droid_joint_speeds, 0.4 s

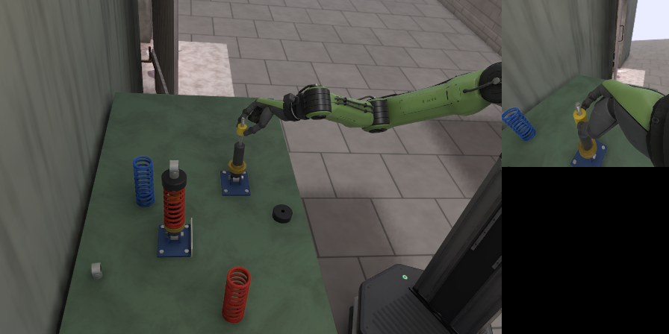R joints 22 44 97 -88 107, 568 -527 213, 64 -12 -76, -15 -99 3, 7, tips 16 33 123, 24 65 126, 7 45 63, -10 44 55. Torso joints 648. Base. Camera 1122 254 916, -46 -60 -66, -85 52 11

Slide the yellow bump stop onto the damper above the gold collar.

[-0.14, -0.01, -0.05, 0.20, 0.03, 1.00, 0.000, -0.004, 0.002, 0.000, 0.000, 0.000, 0.000, 0.000, 0.000, 0.000, 0.000, 0.000, 0.000, 0.000, 0.000, 0.000]
